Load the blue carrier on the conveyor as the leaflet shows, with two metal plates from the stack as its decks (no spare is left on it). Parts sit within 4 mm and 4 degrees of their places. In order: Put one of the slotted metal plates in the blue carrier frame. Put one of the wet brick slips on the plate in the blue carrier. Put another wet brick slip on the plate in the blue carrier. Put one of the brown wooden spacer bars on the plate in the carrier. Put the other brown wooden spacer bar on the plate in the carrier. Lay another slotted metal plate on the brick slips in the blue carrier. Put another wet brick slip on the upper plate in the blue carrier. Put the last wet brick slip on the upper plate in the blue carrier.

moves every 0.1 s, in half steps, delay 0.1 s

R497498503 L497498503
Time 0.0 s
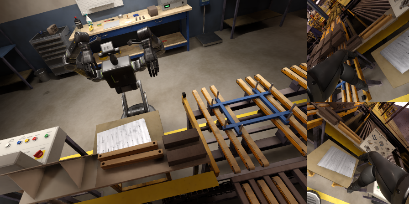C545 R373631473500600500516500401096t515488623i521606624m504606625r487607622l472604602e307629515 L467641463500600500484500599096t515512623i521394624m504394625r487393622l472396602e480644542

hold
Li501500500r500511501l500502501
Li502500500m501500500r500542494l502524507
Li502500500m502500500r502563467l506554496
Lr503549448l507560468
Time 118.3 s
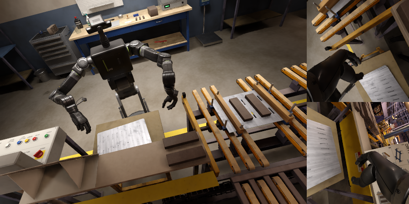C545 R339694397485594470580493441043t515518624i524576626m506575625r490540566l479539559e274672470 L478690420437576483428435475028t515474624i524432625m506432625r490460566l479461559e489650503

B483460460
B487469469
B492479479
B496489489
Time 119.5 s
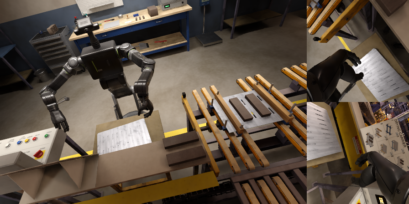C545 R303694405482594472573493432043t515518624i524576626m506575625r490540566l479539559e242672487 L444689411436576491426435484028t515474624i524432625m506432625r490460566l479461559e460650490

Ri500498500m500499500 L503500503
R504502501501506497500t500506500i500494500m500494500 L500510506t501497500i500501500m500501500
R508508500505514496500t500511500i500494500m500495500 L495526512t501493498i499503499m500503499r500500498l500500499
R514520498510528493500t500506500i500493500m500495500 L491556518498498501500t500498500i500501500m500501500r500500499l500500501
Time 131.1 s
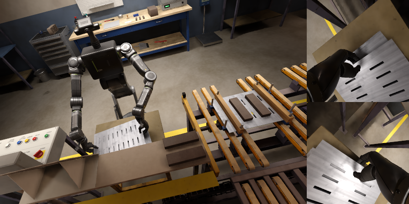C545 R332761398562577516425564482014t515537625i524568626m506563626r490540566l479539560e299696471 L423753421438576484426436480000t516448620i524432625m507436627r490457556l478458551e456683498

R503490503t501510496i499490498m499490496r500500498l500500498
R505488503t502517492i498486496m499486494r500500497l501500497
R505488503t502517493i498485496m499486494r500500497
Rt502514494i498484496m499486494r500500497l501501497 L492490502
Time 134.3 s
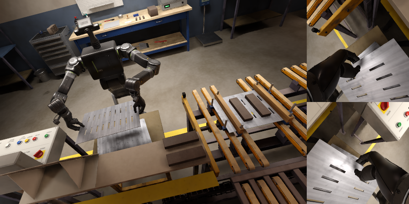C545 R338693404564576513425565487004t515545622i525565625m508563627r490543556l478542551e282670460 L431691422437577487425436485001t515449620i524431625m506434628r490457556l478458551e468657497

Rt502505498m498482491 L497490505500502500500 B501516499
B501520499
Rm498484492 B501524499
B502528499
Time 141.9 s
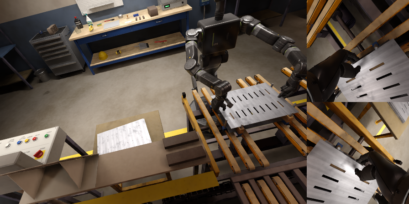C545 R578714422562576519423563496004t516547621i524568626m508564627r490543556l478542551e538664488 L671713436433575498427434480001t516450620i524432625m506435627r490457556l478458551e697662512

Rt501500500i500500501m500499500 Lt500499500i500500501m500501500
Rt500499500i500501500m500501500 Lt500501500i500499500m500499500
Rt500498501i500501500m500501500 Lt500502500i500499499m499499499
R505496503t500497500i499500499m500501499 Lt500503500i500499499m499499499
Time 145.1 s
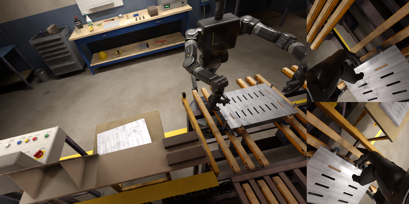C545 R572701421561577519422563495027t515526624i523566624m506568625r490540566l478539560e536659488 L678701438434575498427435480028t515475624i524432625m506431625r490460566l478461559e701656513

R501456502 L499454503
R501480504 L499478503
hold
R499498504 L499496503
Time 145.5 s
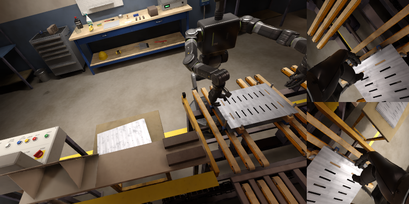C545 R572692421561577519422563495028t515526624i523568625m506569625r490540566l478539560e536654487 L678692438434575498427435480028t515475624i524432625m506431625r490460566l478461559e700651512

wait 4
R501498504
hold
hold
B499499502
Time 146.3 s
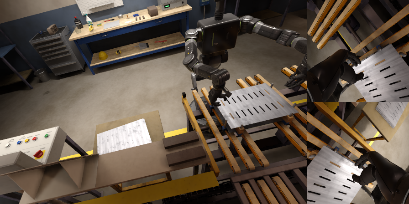C545 R572692421561577519422563495028t515526624i523568625m506569625r490540566l478539560e536654487 L678691438434575498427435480028t515475624i524432625m506431625r490460566l478461559e700651512

B498496509
B496491519
B493486529
B490482538
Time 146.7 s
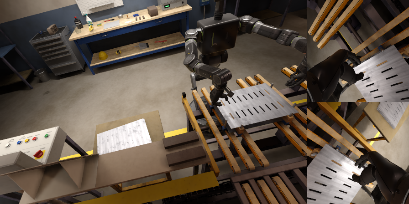C545 R575692421560577521422563493028t515526624i523568625m506569625r490540566l478539560e537654486 L680692440434575497427435478028t515475624i524432625m506431625r490460566l478461559e700651515

B489477546
B487473554
B486470562
B484467568
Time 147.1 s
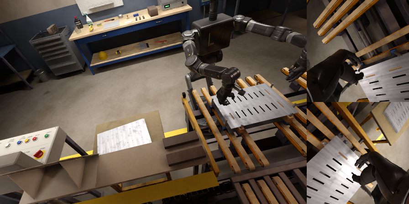C545 R588692422557577530425563481028t515526624i523568625m506569625r490540566l478539560e541654479 L689691458435575486431435467028t515475624i524432625m506431625r490460566l478461559e696651537

B484464573
B483462576
B482461579
B482461580
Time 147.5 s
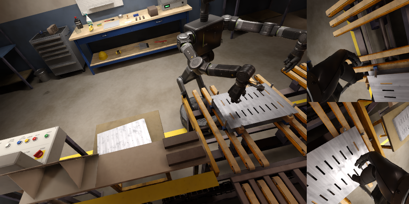C545 R604692425549577540430563467028t515526624i523568625m506569625r490540566l478539560e546654473 L696691480439575474439435454028t515475624i524432625m506431625r490460566l478461559e689651557

B482460582
B482460581
B483461578
B483463575
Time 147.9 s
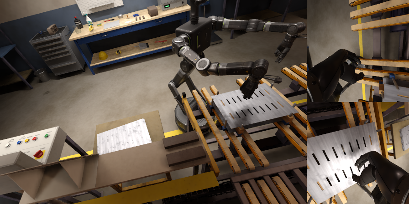C545 R624692435537577552441563449028t515526624i523568625m506569625r490540566l478539560e557654465 L698691513449575458454435440028t515475624i524432625m506431625r490460566l478461559e669651588

B484466569
B485469564
B487472557
B488476550
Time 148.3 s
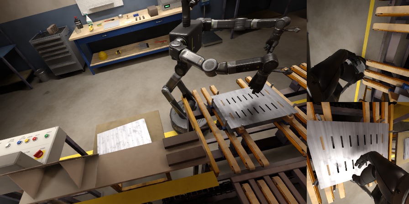C545 R637692446526577559453563438028t515526624i523568625m506569625r490540566l478539560e565654462 L693691537458575449467435432028t515475624i524432625m506431625r490460566l478461559e651651604

B491480541
B493485532
B494489523
B496494512
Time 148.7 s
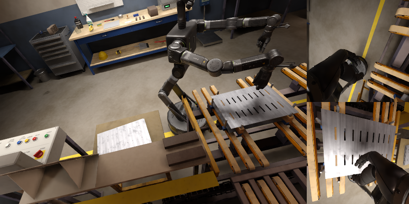C545 R643692453519577561460563434028t515526624i523568625m506569625r490540566l478539560e569654461 L690691549464575445474435428028t515475624i524432625m506431625r490460566l478461559e642651610

hold
hold
hold
hold
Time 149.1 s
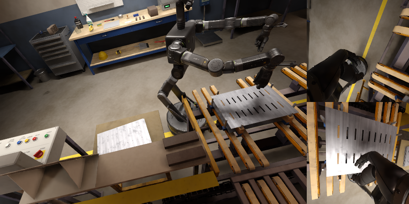C545 R644692454518577561461563433028t515526624i523568625m506569625r490540566l478539560e570654461 L689691551465575444476435428028t515475624i524432625m506431625r490460566l478461559e640651611

hold
hold
R486496494498498501500t500494500i500505500m500505500
R471494486496496501500t500489500i500511500m500511500
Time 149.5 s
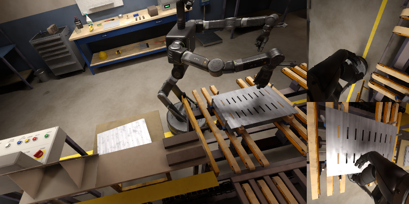C545 R644692454518577561461563433029t515525624i523569625m506569625r490540566l478539560e569654460 L689691552465575444476435428028t515475624i524432625m506431625r490460566l478461559e640651611

R446492469492492502500t500485500i500515500m500515500e458506461
R422488453489488504500t500483500i500516500m500516500e435492441
R394484435483482505500t500487500i500512500m500512500e400470422
R371482423481480506500e378448417
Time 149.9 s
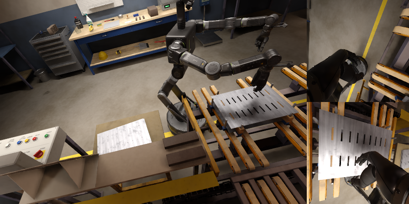C545 R636691449514580558464559428060t515510624i524584626m506585625r490540566l478539560e562655453 L689691552465575444476435428028t515475624i524432625m506431625r490460566l478461559e640651611

R359482418480478508500m500502500e366434427
R355484418480478508500e373448443
R357484417480476508500
R361482418480476508500
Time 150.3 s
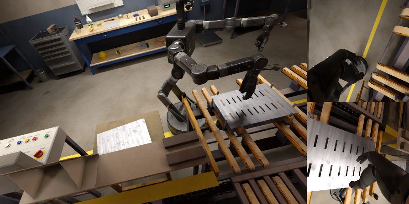C545 R609688432502588547472546416074t515502624i524591626m506591625r490540566l478539560e536644438 L688691551465575444476435428028t515475624i524432625m506431625r490460566l478461559e640651611

R361482418480476508500
R359482418478478509500
R357482419478478509500
R357482419478478509500
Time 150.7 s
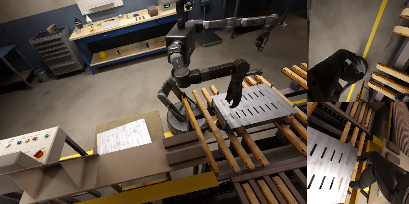C545 R578685413490594532486530406074t515502624i524591626m506591625r490540566l478539560e505643434 L689691551465575444476435428028t515475624i524432625m506431625r490460566l478461559e640651611

R360482420480478508500
R357482419477476507500
R357482419477476507500
R360484420477478507500
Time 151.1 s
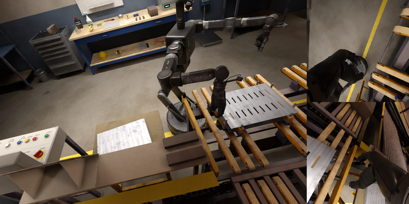C545 R550683396481597516500516401074t515502624i524591626m506591625r490540566l478539560e482644439 L688691551465575444476435428028t515475624i524432625m506431625r490460566l478461559e640651611

R362486422480480508500
R365488423482480508500e414504546
R375494430485486505500e431506540
R385502435490490503500e446508536
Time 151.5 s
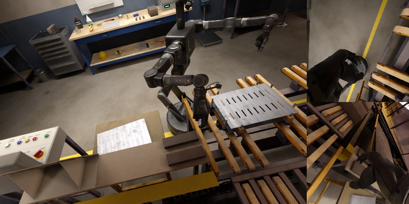C545 R526681381476597502512505401074t515502624i524591626m506591625r490540566l478539560e468644446 L688691551465575444476435428028t515475624i524432625m506431625r490460566l478461559e640651611

R400508443494496502500
R413512450
R436510463
R457506478
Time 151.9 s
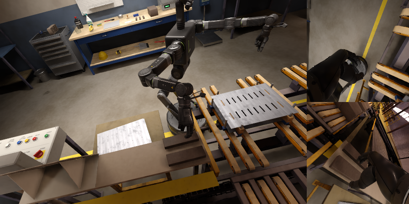C545 R506682369474597497516501401074t515502624i524591626m506591625r490540566l478539560e460645451 L688691551465575444476435428028t515475624i524432625m506431625r490460566l478461559e640651611

R481500491
hold
hold
hold
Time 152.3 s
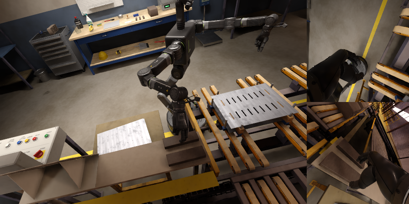C545 R500683366474597496516500401074t515502624i524591626m506591625r490540566l478539560e459645452 L688691551465575444476435428028t515475624i524432625m506431625r490460566l478461559e640651611

hold
hold
R501498504
R503496503
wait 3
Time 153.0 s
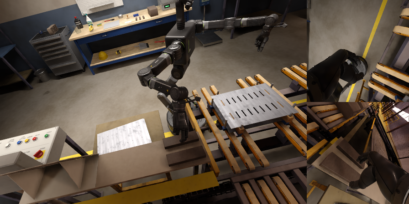C545 R501683366474597496516500401074t515502624i524591626m506591625r490540566l478539560e459645452 L688691551465575444476435428028t515475624i524432625m506431625r490460566l478461559e640651611

R499520503500498500500
R499542503
R499558503500498500500
R501560502
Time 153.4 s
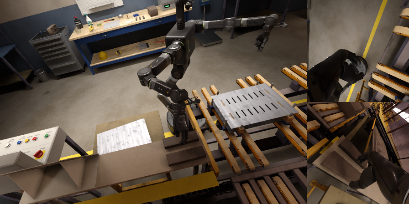C545 R500689366474597496517500401074t515502624i524591626m506591625r490540566l478539560e458644452 L688691551465575444476435428028t515475624i524432625m506431625r490460566l478461559e640651611

R501550504
R499538504t500503500i500498500m500497500
R499522504t500505500i500496500m500495500
R499510503t500505500i500496500m500495500
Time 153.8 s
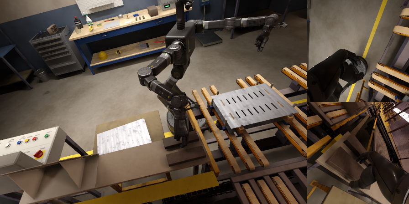C545 R500698366474597496517500401071t515504624i524590626m506589625r490540566l478539560e458644453 L688691551465575444476435428028t515475624i524432625m506431625r490460566l478461559e640651611

R501502502t500505500i500496500m500495500
Rt500505500i500496500m500495500
Rt500504500i500496500m500495500
R499498503t500504500i500496500m500495500
